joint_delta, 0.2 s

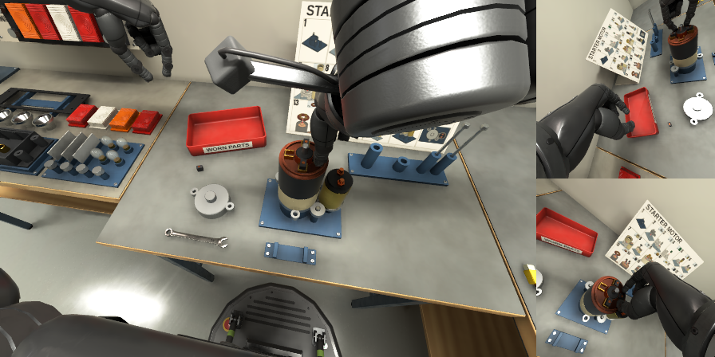R joints 128 22 -85 128 86 -97 106, 359 -19 1020, 0 0 -100, 100 -1 0, 7, tips 15 31 124, 15 63 125, 6 43 72, -9 41 62, -22 39 57. L joints 119 68 -81 101 116 -80 -17, 458 277 1064, 0 0 -100, -56 83 0, 7, tips 15 -31 125, 15 -62 126, 6 -44 74, -10 -40 66, -21 -39 60. Torso joints 198. Base. Camera 138 16 1268, 53 12 -84, 17 -98 -2

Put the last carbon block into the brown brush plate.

R508502510490512495489501t500500500i500500500m499500501r499500502l500500501 L500500500500500500500501t500500500i500500500m500500500r500500500l500500500 B500500500
